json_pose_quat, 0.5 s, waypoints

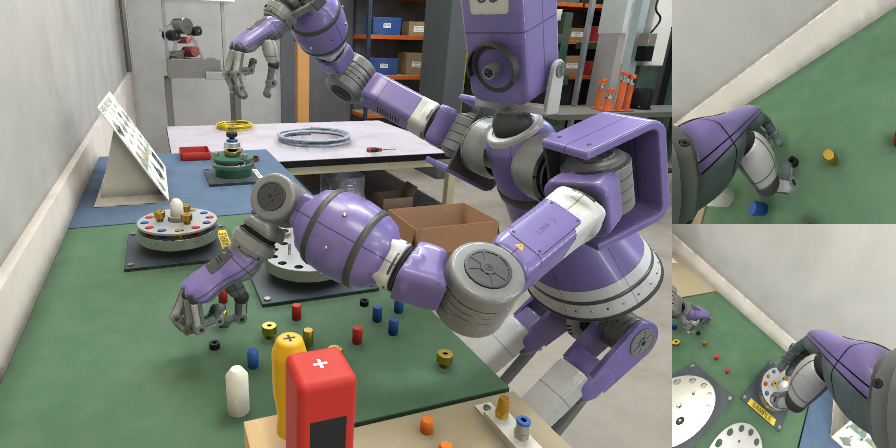R 556 -198 342, 0 0 -100, 98 20 0, 34, tips 15 22 124, 23 71 125, 6 71 125, -10 40 66. L 678 134 27, 0 0 -100, -98 -18 0, 15, tips 17 -26 106, 17 -68 108, 6 -43 74, -10 -40 66. Base. Camera 702 799 436, -28 -90 -34, -96 29 2
{"right": {"position": [0.556, -0.198, 0.342], "rotation": [0.000, 0.632, 0.775, -0.001], "gripper": 0.034, "thumb": [0.015, 0.022, 0.124], "index": [0.023, 0.071, 0.125], "middle": [0.006, 0.071, 0.125], "ring": [-0.010, 0.040, 0.066]}, "left": {"position": [0.678, 0.134, 0.027], "rotation": [0.001, 0.767, -0.641, 0.001], "gripper": 0.015, "thumb": [0.017, -0.026, 0.106], "index": [0.017, -0.068, 0.108], "middle": [0.006, -0.043, 0.074], "ring": [-0.010, -0.040, 0.066]}, "base": [0.000, 0.000, 0.000]}

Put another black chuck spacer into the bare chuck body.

{"right": {"thumb": [0.015, 0.021, 0.124], "index": [0.024, 0.070, 0.125], "ring": [-0.010, 0.040, 0.067]}, "left": {"position": [0.678, 0.135, -0.001], "gripper": 0.006, "thumb": [0.017, -0.031, 0.106], "index": [0.018, -0.059, 0.108], "ring": [-0.010, -0.040, 0.065]}}
